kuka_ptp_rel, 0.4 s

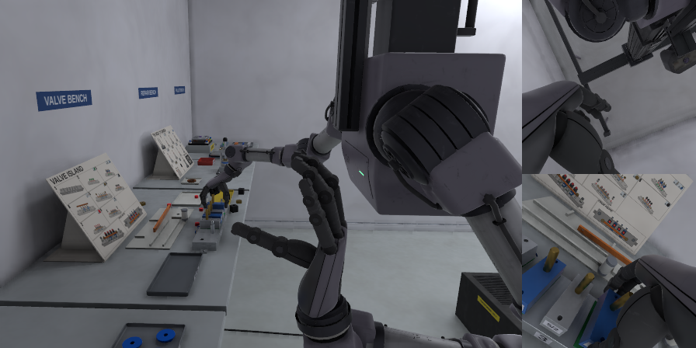R joints 14 59 59 76 -55 -33, 459 -706 70, 1 2 -100, 100 1 1, 64, tips 15 7 124, 24 87 126, 5 87 125, -12 43 56, -28 40 51. L joints -40 11 137 7 69 5, 244 277 414, 76 -17 62, 61 -13 -78, 96, tips 15 12 123, 26 -105 124, 5 -106 125, -16 -106 122, -40 -102 103. Torso joints 510. Base. Camera 246 695 545, 2 -97 -24, -100 -3 1

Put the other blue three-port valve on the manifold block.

R: PTP_REL {A1 0.55, A2 -0.60, A3 -1.07, A4 -0.21, A5 0.11, A6 -0.95}
R: GRIP(49.5)
L: PTP_REL {A1 0.05, A2 -0.10, A3 -0.02, A4 -0.08, A5 -0.03, A6 0.08}
